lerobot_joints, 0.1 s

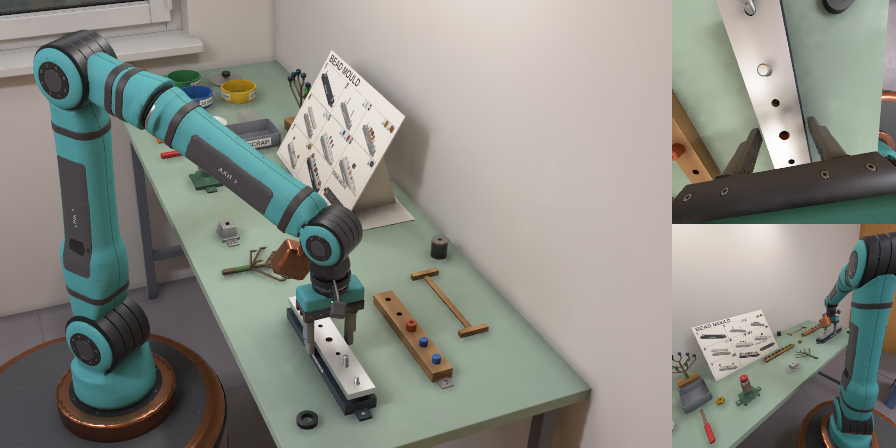R joints 43 -3 117 0 65 -140, 452 -366 42, 0 0 -100, -99 -13 0, 64. Camera 130 -1571 1050, 23 82 -52, 97 -26 1
{"j1.pos": 43.1, "j2.pos": -2.6, "j3.pos": 117.4, "j4.pos": 0.1, "j5.pos": 65.4, "j6.pos": -140.4, "grip.pos": 58}

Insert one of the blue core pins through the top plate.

{"j1.pos": 43.4, "j2.pos": -2.4, "j3.pos": 114.1, "j4.pos": 2.0, "j5.pos": 69.8, "j6.pos": -136.6, "grip.pos": 58}
